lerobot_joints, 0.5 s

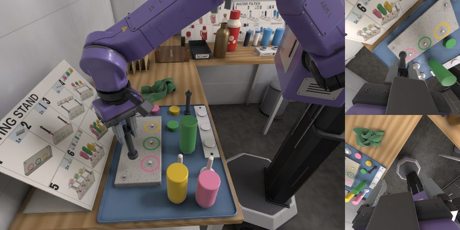R joints 154 34 59 105 105 110 -135, 394 -117 380, 0 0 -100, -41 -91 0, 94. L joints 138 11 -27 78 32 -72 -42, 536 477 185, 0 -1 -100, -48 -88 1, 26. Torso joints 743. Camera 317 741 529, 25 -71 -66, -95 -32 -1
{"right_j1.pos": 154.4, "right_j2.pos": 33.9, "right_j3.pos": 59.4, "right_j4.pos": 105.0, "right_j5.pos": 105.5, "right_j6.pos": 110.1, "right_j7.pos": -135.1, "right_grip.pos": 100, "left_j1.pos": 138.4, "left_j2.pos": 11.2, "left_j3.pos": -27.1, "left_j4.pos": 77.7, "left_j5.pos": 31.7, "left_j6.pos": -72.2, "left_j7.pos": -42.1, "left_grip.pos": 28, "t1.pos": 742.8}

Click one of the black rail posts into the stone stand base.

{"right_j1.pos": 154.4, "right_j2.pos": 33.8, "right_j3.pos": 59.4, "right_j4.pos": 104.9, "right_j5.pos": 105.5, "right_j6.pos": 110.2, "right_j7.pos": -135.2, "right_grip.pos": 100, "left_j1.pos": 128.7, "left_j2.pos": 17.5, "left_j3.pos": -25.7, "left_j4.pos": 66.6, "left_j5.pos": 31.1, "left_j6.pos": -71.8, "left_j7.pos": -43.7, "left_grip.pos": 0, "t1.pos": 742.9}
